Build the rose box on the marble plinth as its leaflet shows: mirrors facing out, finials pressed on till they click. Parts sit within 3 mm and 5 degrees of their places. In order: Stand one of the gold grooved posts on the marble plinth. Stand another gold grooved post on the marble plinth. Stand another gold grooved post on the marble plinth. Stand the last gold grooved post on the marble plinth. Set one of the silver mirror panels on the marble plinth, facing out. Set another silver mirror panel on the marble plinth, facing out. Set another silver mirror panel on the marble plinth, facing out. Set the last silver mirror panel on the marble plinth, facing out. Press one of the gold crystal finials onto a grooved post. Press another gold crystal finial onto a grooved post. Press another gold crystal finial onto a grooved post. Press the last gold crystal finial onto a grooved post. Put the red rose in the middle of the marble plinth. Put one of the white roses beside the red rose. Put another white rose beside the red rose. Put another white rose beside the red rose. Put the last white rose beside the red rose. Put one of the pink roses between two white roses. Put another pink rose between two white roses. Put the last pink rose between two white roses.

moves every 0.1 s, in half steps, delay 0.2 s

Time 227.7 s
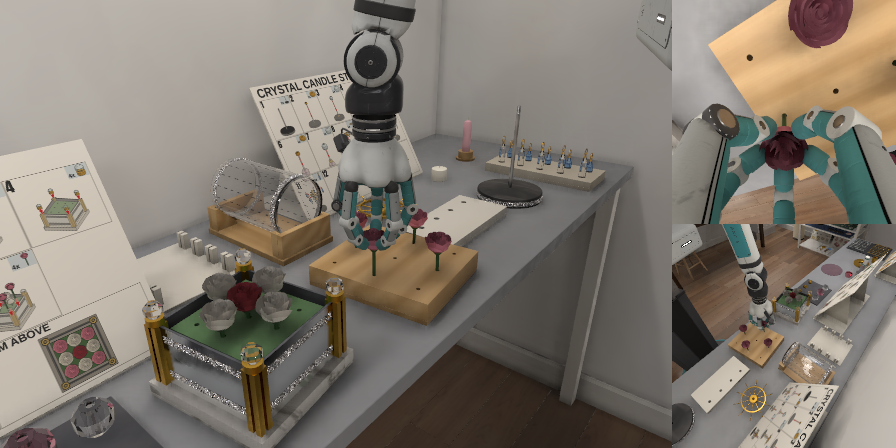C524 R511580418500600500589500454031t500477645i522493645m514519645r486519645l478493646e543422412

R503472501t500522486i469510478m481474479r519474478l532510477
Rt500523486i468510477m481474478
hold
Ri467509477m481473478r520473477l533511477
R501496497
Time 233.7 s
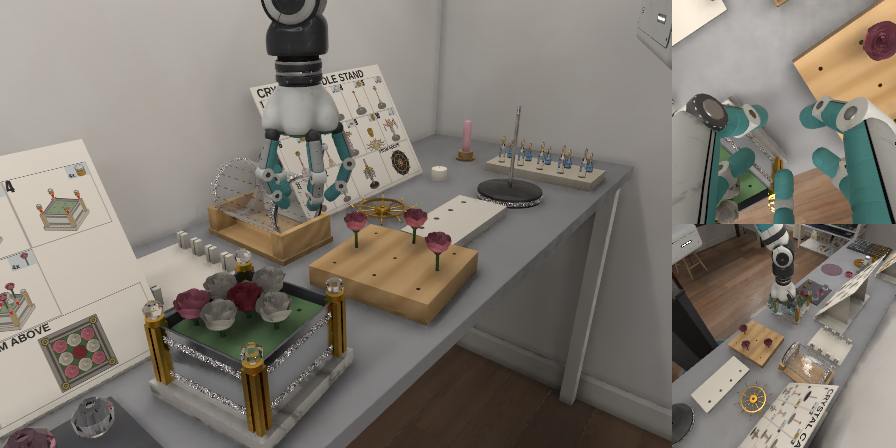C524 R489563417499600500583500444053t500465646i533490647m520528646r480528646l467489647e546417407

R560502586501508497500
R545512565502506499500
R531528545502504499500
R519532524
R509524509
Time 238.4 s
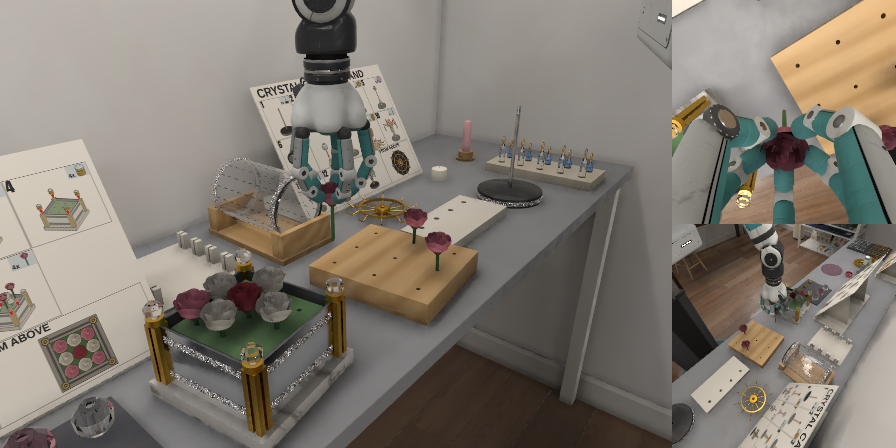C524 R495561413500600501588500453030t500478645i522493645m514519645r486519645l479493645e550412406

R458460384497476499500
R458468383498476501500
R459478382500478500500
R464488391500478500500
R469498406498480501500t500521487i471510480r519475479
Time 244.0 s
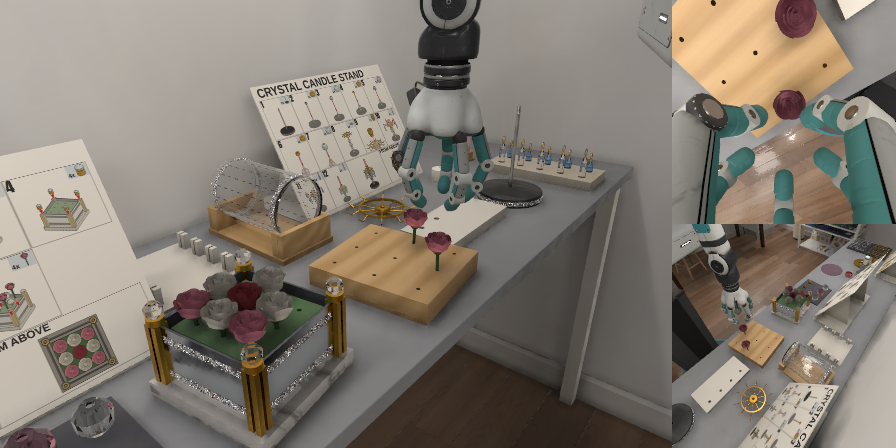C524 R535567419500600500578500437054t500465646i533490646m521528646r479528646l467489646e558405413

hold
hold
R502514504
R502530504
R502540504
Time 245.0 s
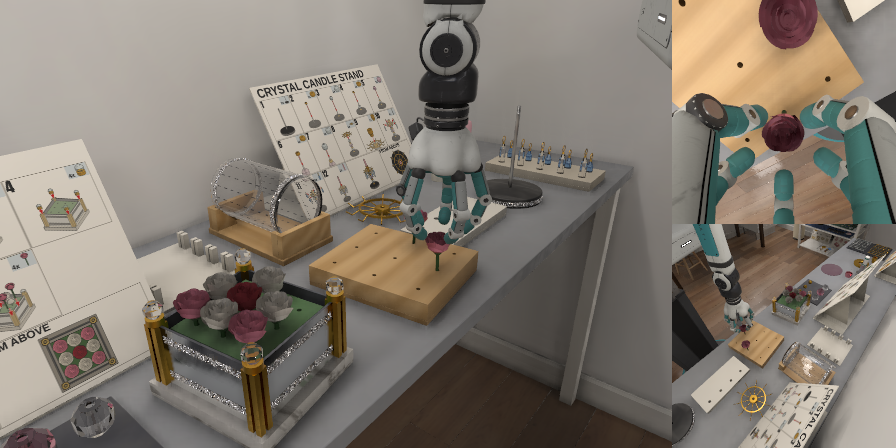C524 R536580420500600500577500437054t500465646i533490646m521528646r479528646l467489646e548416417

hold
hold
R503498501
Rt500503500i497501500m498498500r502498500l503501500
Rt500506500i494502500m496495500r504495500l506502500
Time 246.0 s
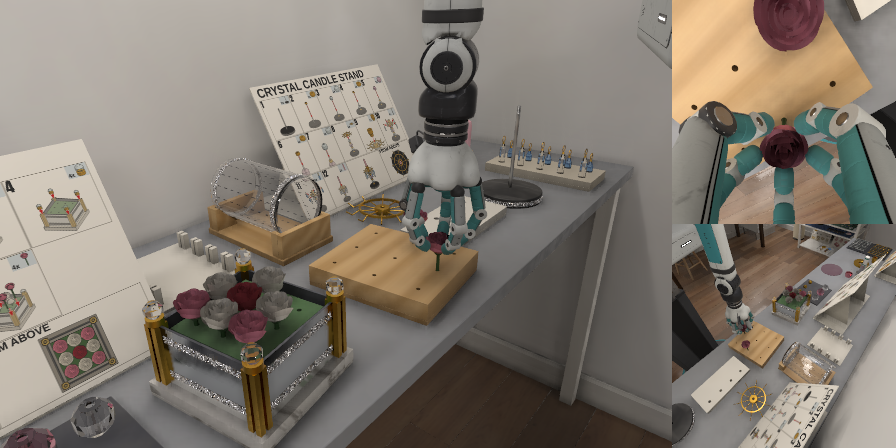C524 R536584420500600500577500437038t500473646i526492646m516522646r484522646l474491646e545420418

Rt500509496i487504494m492489494r508489494l513504494
Rt500520489i472509483m483476483r517477483l528509483
Rt500526484i465512474m478470474r522470474l535512474
R503482501m479471475r521472476
R503452501t500524485l533511476
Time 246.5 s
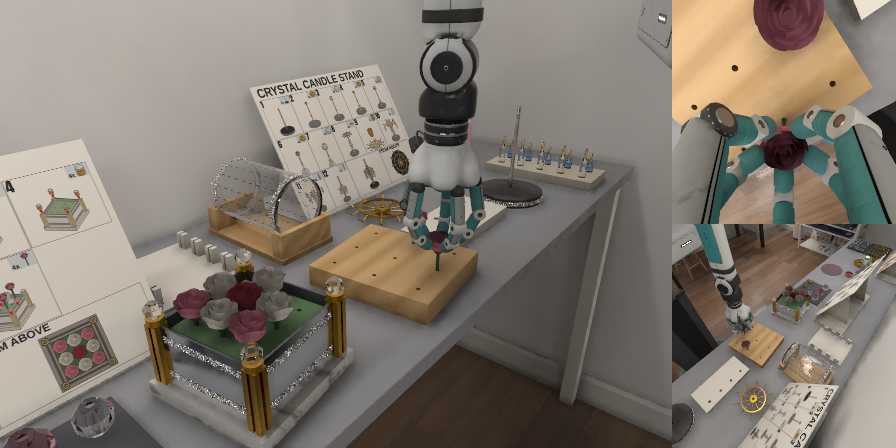C524 R536584420500600500577500437031t500476645i522492645m514519645r486519645l478493645e545420418

R503436501i467511475m480471475
R503442501
R503462501
R501484502
hold
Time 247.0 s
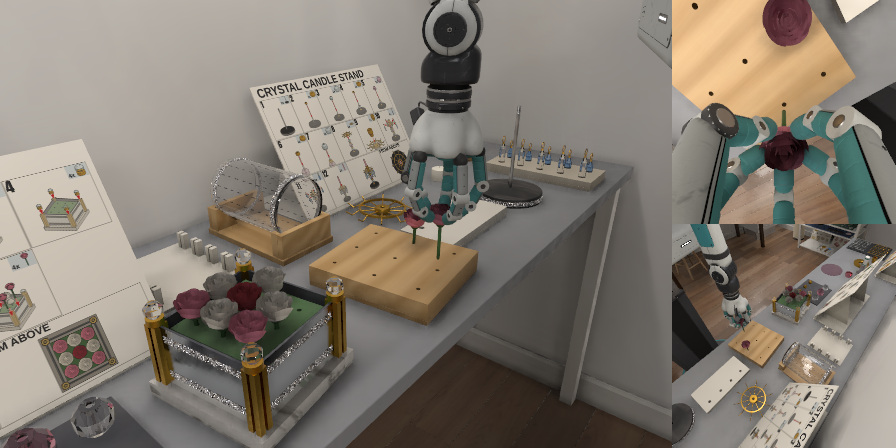C524 R536572420499600500577500437030t500477644i522493645m513519645r486519645l478493645e553410416

hold
hold
R481490489
R454482476500502500500
R425474461
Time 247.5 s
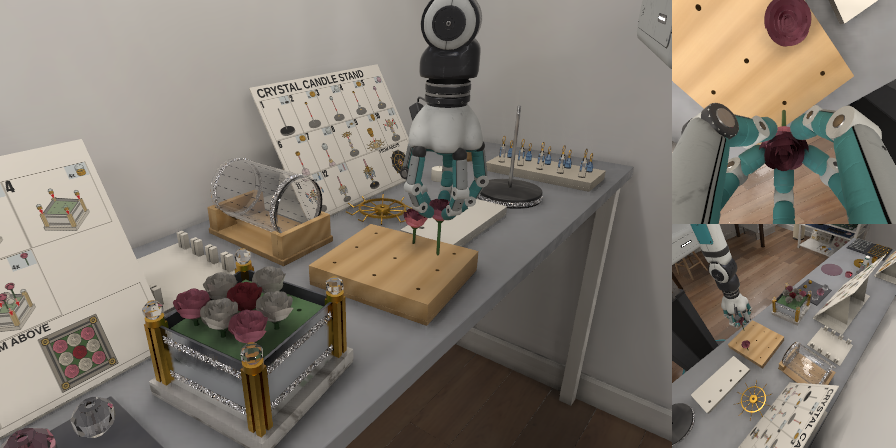C524 R536571420500600500577500437030t500477644i522493645m513519645r486519645l478493645e555409416

R405468451500502500500
R393464446
R390464445
R390462445498502501500
R392462444
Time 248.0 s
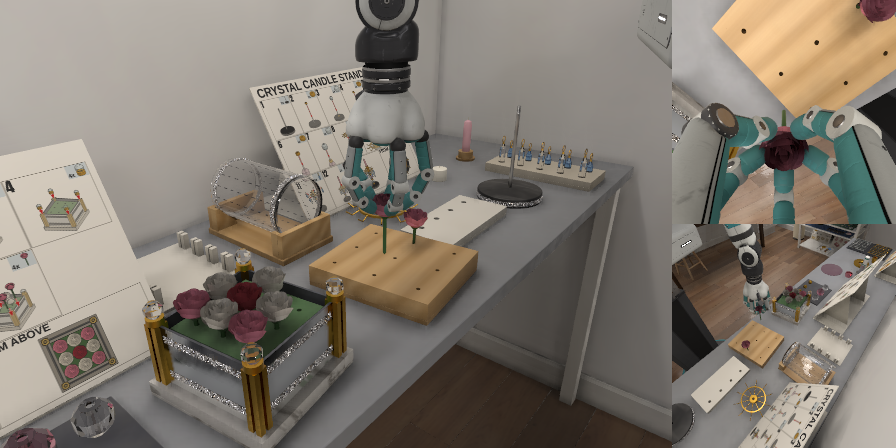C524 R511564408500600500576500435030t500477644i522493645m513519645r486519645l478493645e554408405

R392462444500502500500
R393464446500504500500
R402466450
R419474458
R440496469
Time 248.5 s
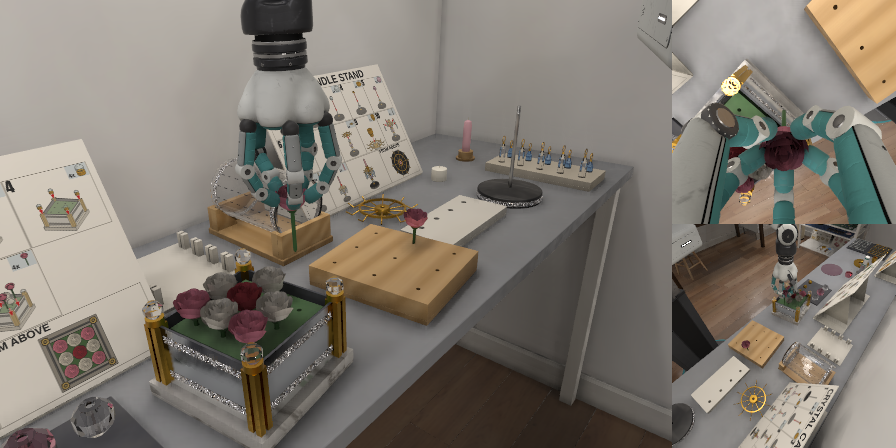C524 R481554393501600500575500434030t500477644i522493645m513519645r486519645l478493645e548413396

R459518480
R479534490
R496538497
R503526501
Ri467512475
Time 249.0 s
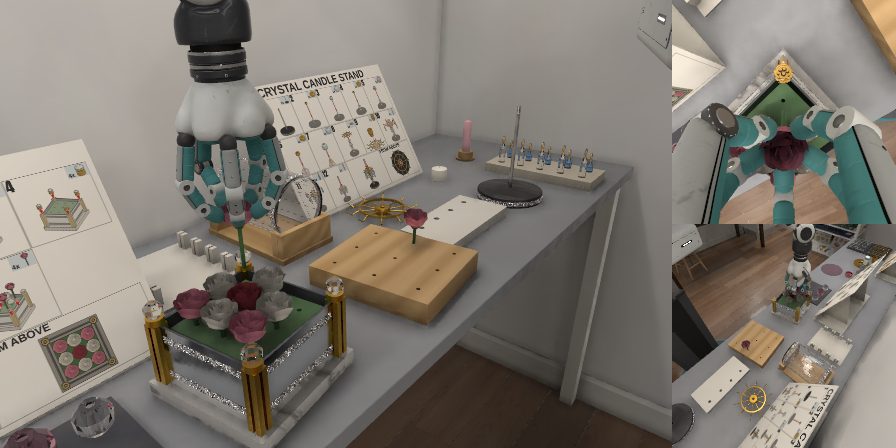C524 R469558386501600500575499433030t500477644i522493645m513519645r486519645l478493645e542422392

hold
Rm481470474
R503500501
R504512503
R504526503
R502526504
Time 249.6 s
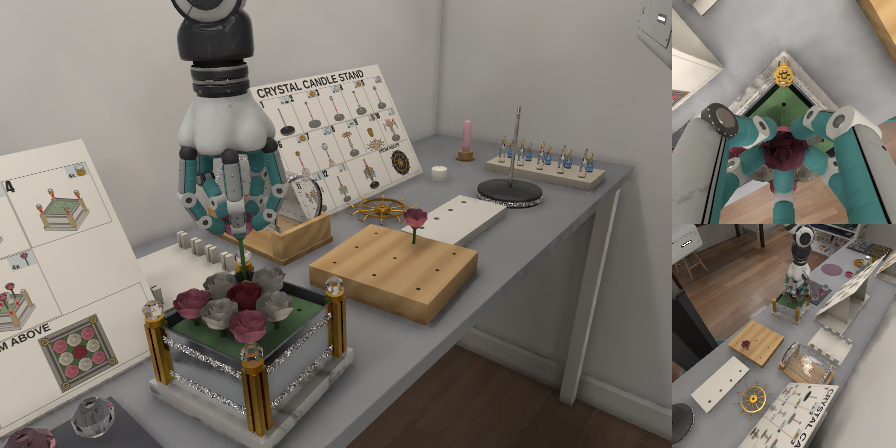C524 R469560386500600500575500433030t500477644i522493645m513519645r486519645l478493645e540425392

R501518502
R503506501
hold
hold
R503498501
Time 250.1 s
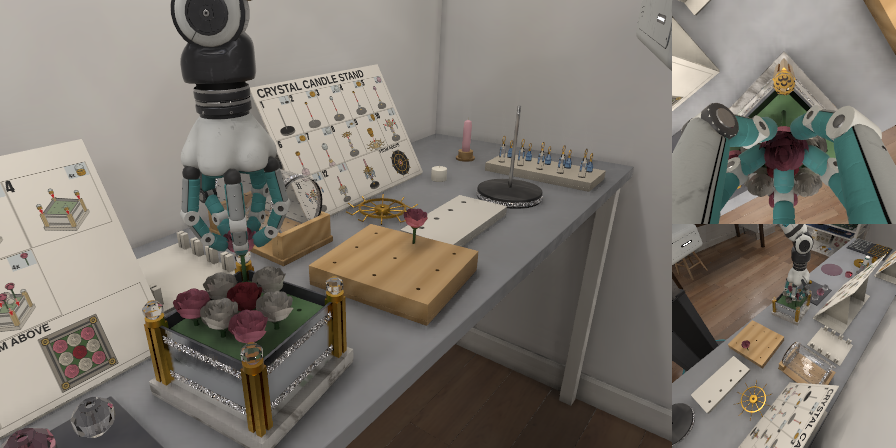C524 R469566387500600500575500433030t500477644i522493645m513519645r486519645l478493645e538428392

R503502501
R503518501
R503534501t500518490i474510483m485476483r516478484l526508484
R503534501t500506497i490504495m494491495r506492496l509503496
R503524501t500499500i500500501m500500501r500500501l500500501
R503510501i501500500m501500500r500501500l499500500
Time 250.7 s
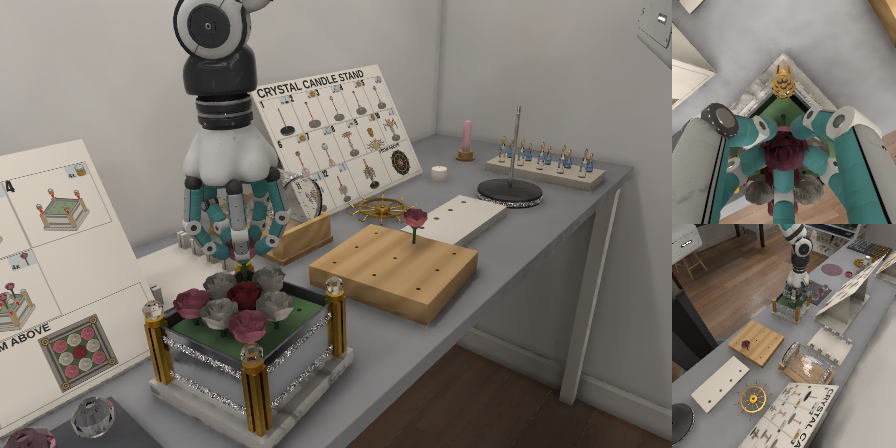C524 R469570387500600500575500433030t500477645i522493645m513519645r486519645l478493645e537431392

Rm500500499r500500499
Rt500500499i500500499m500500499r500500499l500500499
Rt500498499i502499499m501501499r499501499l498499499
Rt500496499i503499499m502503499r498503499l496499499
Rt500496500
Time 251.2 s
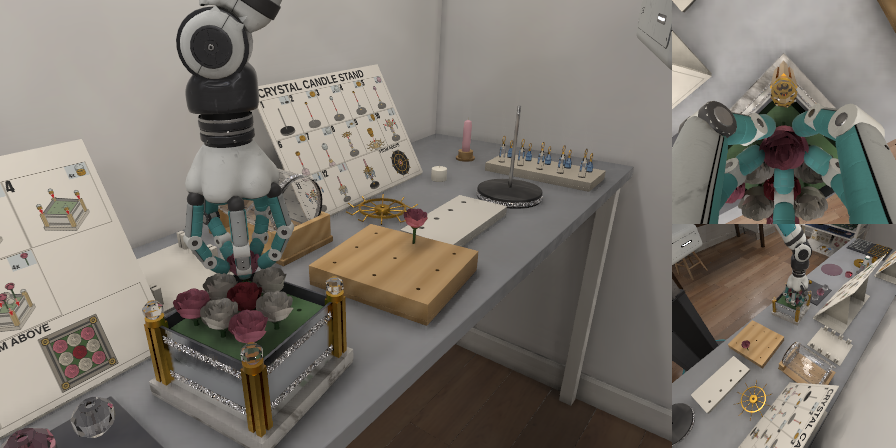C524 R469573387500600500575500433035t500475645i524492646m515521646r485521645l476492645e535433392

Rt500497501i504499501m502503501r498503501l497499501
Rt500498502m502503502r498503502l497499502
Rt500498501i503499501
R503478501t500499501m502503501l497499501
R503450501m502503501
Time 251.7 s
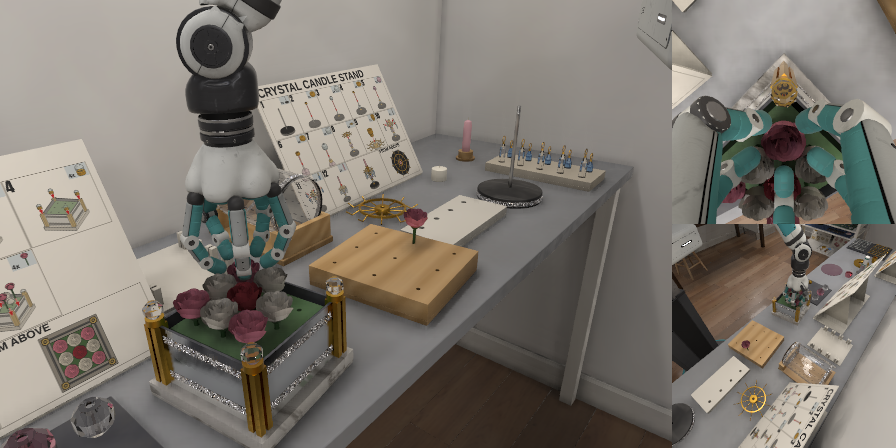C524 R469573387500600500575500433044t500470645i529490645m517524645r482524645l472491645e536433392

R512440510500502500500t500497500i503499500m503503500r498503500l496499500
R527450522500504500500t500497500i503499500m502502500
R545470542500506500500i503499500
R563488560500508500500i501500500
R579498575500512500500i501500500
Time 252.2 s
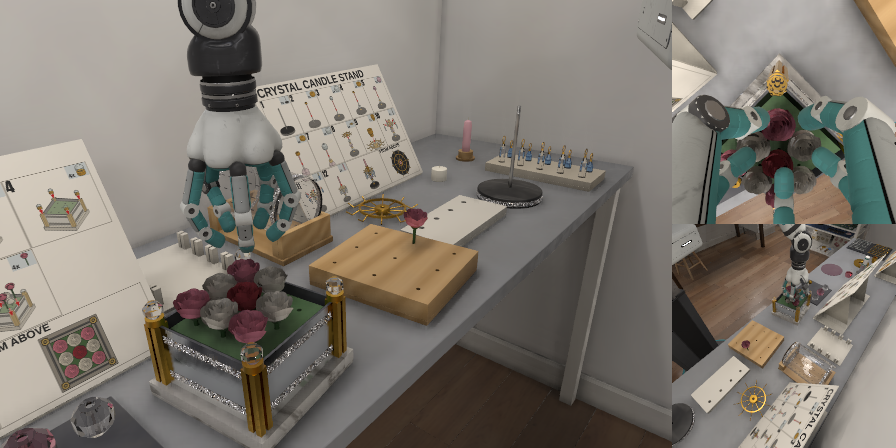C524 R471563389500600500574500432051t500467646i532489646m520528646r480527646l468489646e540425393

R590500583500512500500i500500501
R594502587500512500500
R594502587500514500500
R594502587500514500500
R594500587502512499500
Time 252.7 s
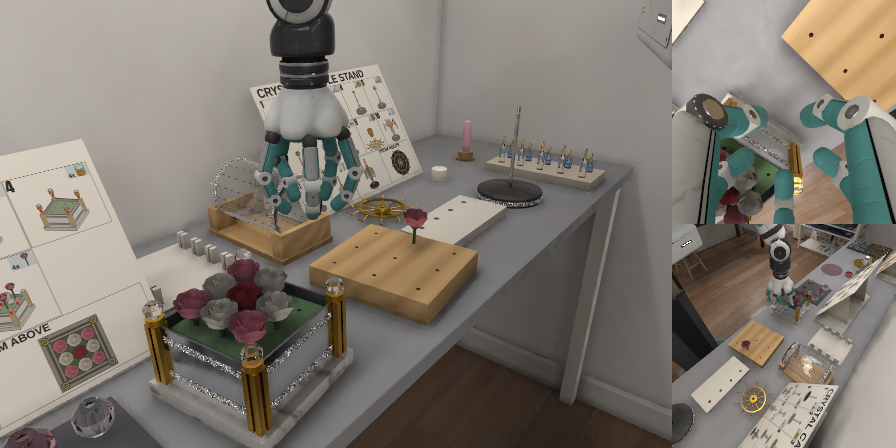C524 R492562409500600500566500425053t500466646i533489647m521528646r480528646l467489646e548414404

R594500587502512499500
R594502587500512500500
R586502580500512500500
R574502568502510499500
R556512550501508497500
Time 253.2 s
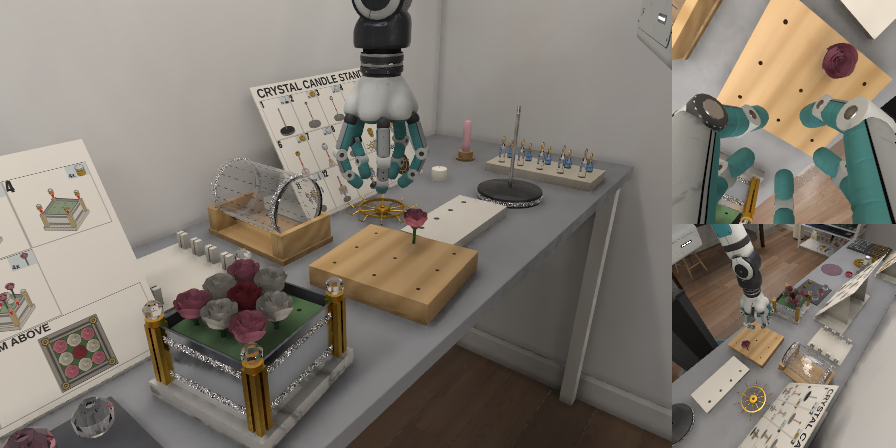C524 R517563432499600499557500418053t500466646i533489647m521528646r480528646l467489646e557407419

R539530534501506497500
R520532519
R508524507
R503512501
hold
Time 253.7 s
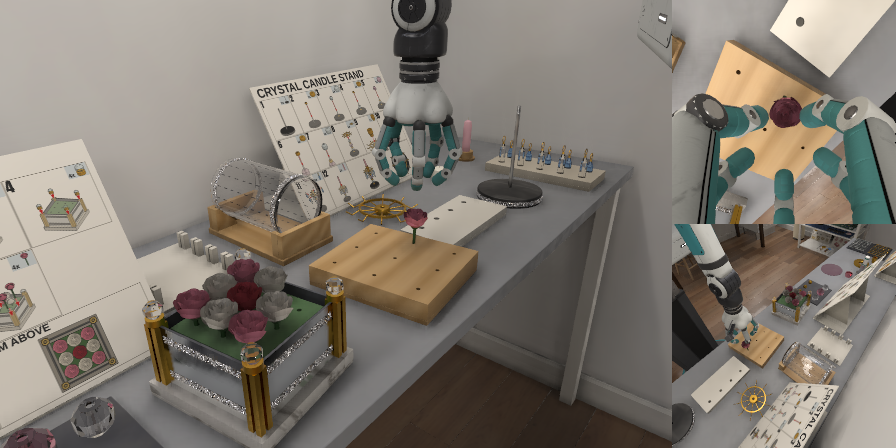C524 R530568444500600500551500414053t500466646i533489647m521528646r480528646l467489646e560409429

hold
R504514498
R504530498
R503540501
R501542502
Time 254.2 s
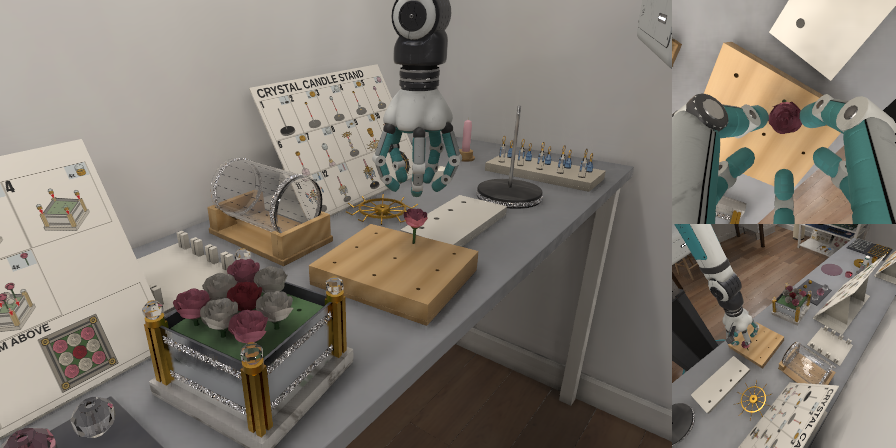C524 R530571444500600500551500414053t500466646i533489647m521528646r480528646l467489646e558411430

R502538499
R504532498
R503524501
R503518501
hold
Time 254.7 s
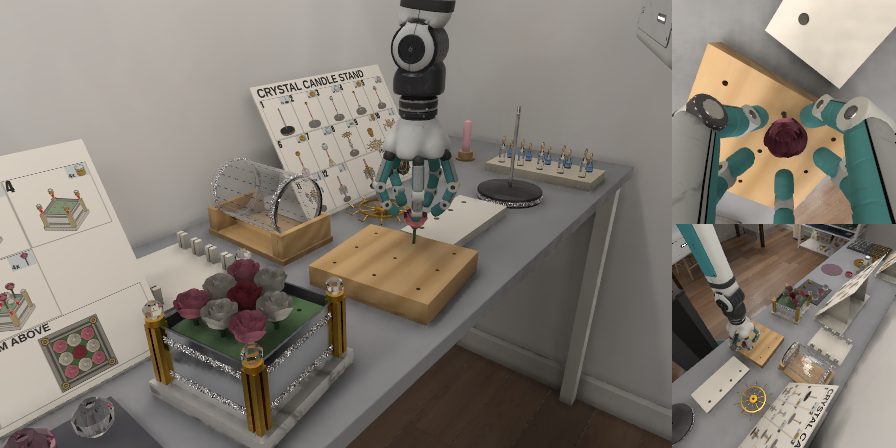C524 R530582444500600500551500414053t500466646i533489647m521528646r480528646l467489646e552420433

hold
hold
Rt500502500i496501499m498498500r502498500l502501500
Rt500506500i493502499m496495500r504495500l506502500
Rt500509500i490503500m494492500r505492500l509503500
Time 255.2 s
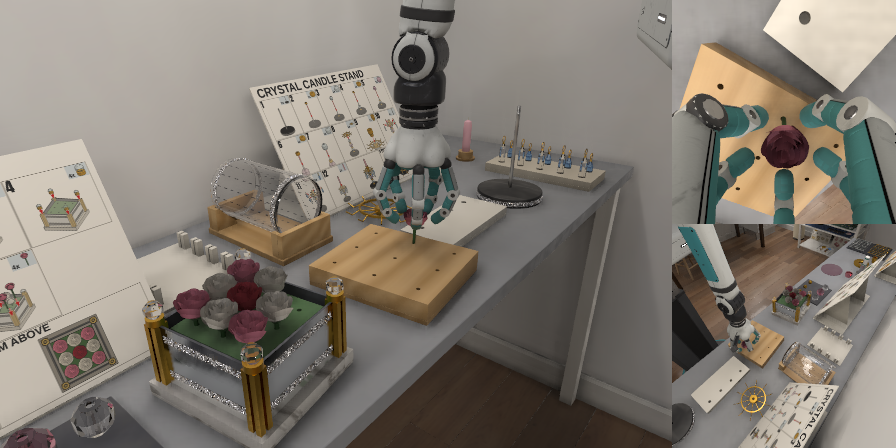C524 R530584444500600500551500414053t500466646i533489647m521528646r480528646l467489646e550422434

Rt500505500i496501500m497496500r502496500l505502500
Rt500507498i490504496m493491496r506491496l510503496
Rt500500501i499501500m500499500r501500500l501500500
Rt500499500
Rt500510495i486505493m491488493r509488493l514505493
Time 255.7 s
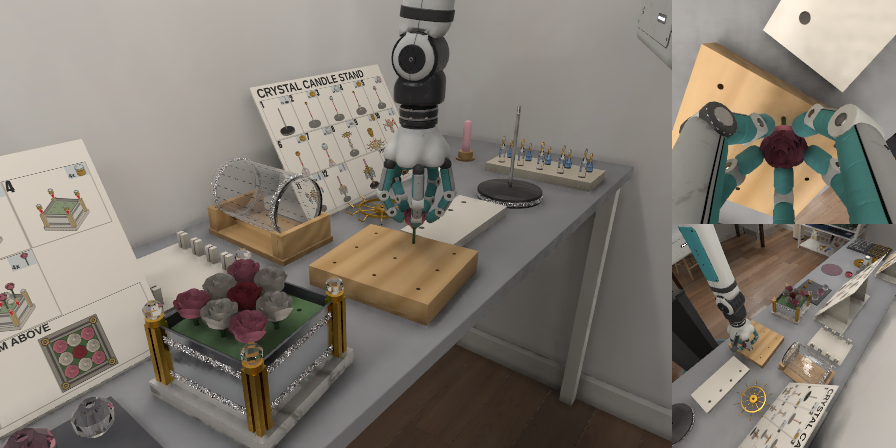C524 R530584444500600500551500414035t500475646i523492645m515520645r485520645l476492645e550422434

Rt500521488i471510481m482476481r518475482l529509482
Rt500522487i469510479m481474479r519474480l530510480
R503482501i471510480
R503452501t500522488i471510480r518475480l530509480
R503438501t500522487i470510479r518474479l531509479
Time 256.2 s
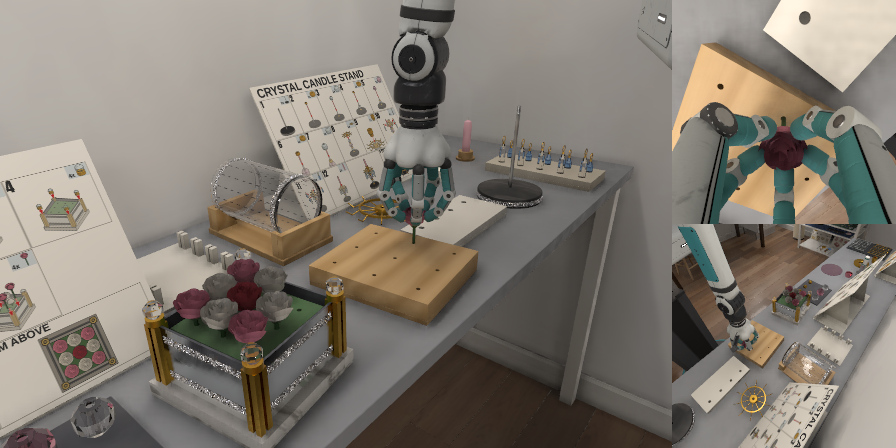C524 R530584444500600500551500414031t500476645i522493645m514518644r486519645l477493645e550422434

R502442499m481475480r519474479
R502462499t500524485i468511476m480473477r520472476l533510476
R501484502i467511476l534510476
hold
hold
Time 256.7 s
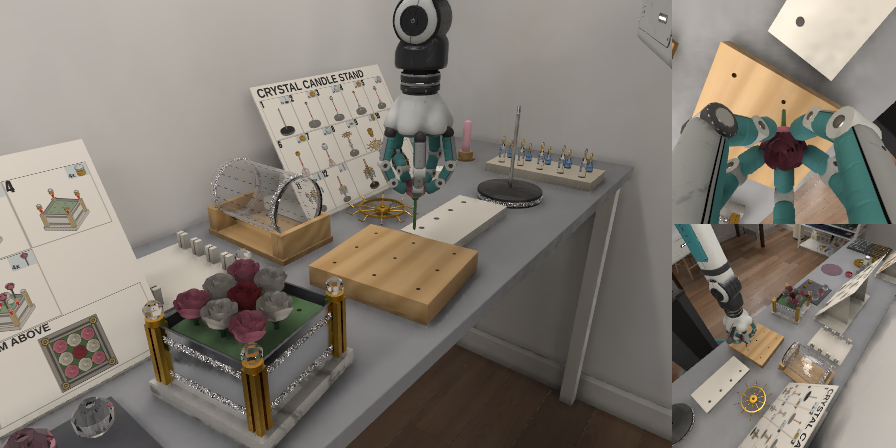C524 R530571444500600500551500414030t500477644i521493644m513518644r486519645l477493645e557412430

hold
R488490475
R470482448
R451472419
R439468399
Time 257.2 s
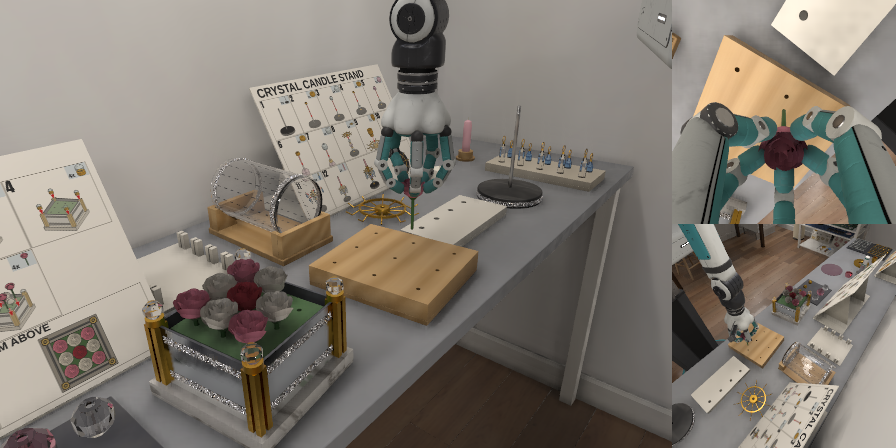C524 R528570441500600500551500414030t500477644i521493644m513518644r486519645l477493645e557411428

R432464389
R429462388498502501500
R431464387
R431464387
R429462388
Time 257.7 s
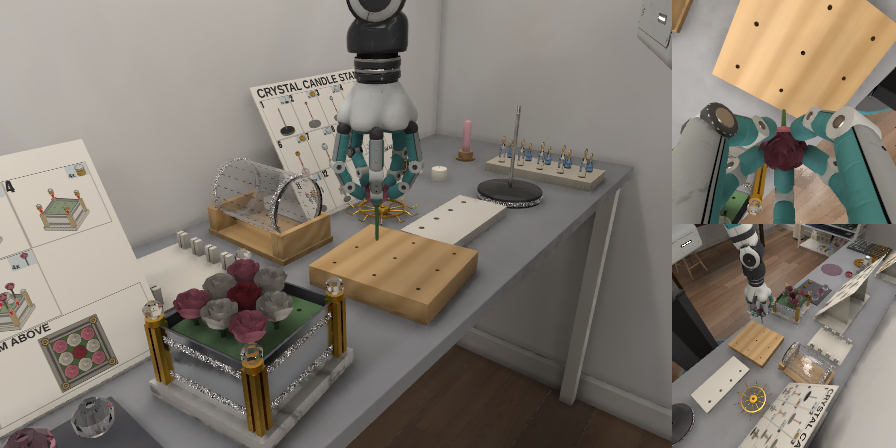C524 R510562413500600501551500414030t500477644i521493644m513518644r486519645l477493645e555407409

R430462390
R439466399
R448474412
R460494433
R473518455
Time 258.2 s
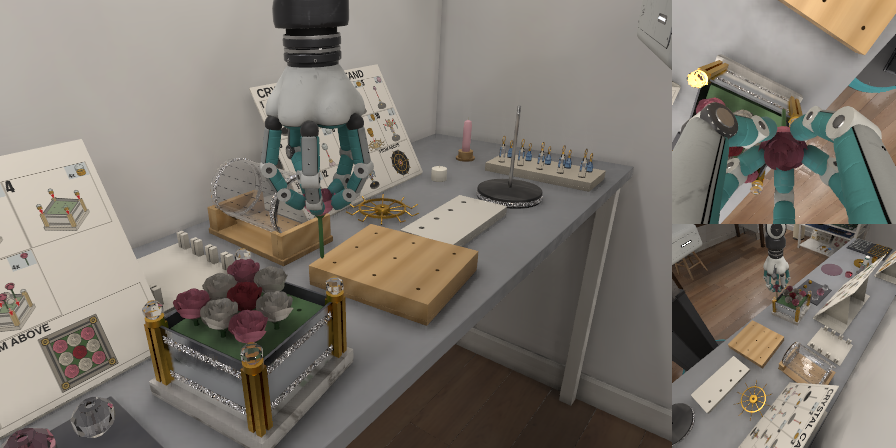C524 R492553383500600501551500414030t500477644i521493644m513518644r486519645l477493645e553408392

R487534478
R497538495l534509475
R503524501
R504508503
hold
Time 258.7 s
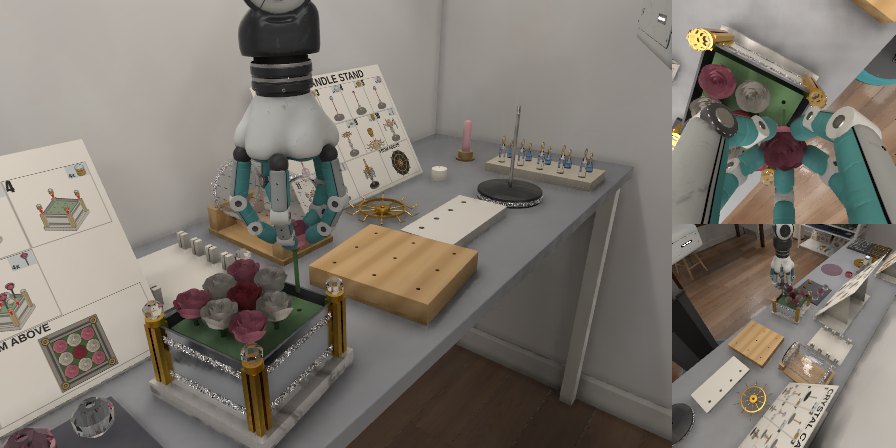C524 R486559375501600500551500414030t500477644i521493644m513518644r486519645l477493645e548415386

hold
R503514501
R501528502
R501528502
R503518501
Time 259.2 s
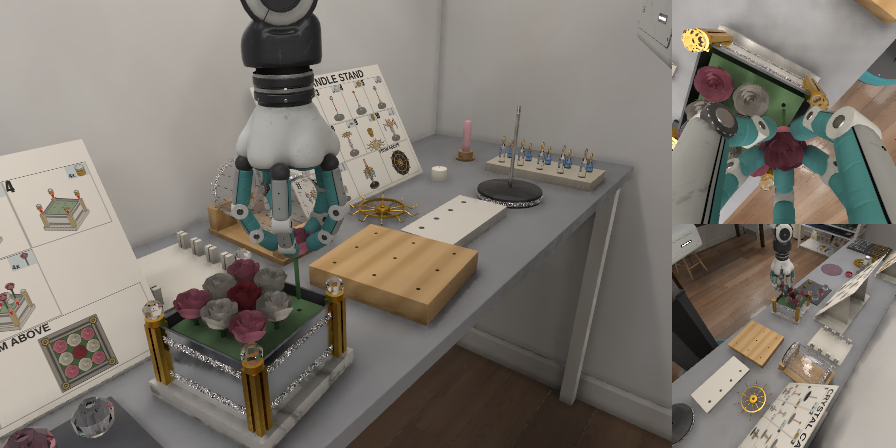C524 R486562375500600500551500414030t500477644i521493644m513518644r486519645l477493645e547416386

R504508500
hold
hold
R501518502
R501536502t500519490i475508484m484479485r516477483l527507483
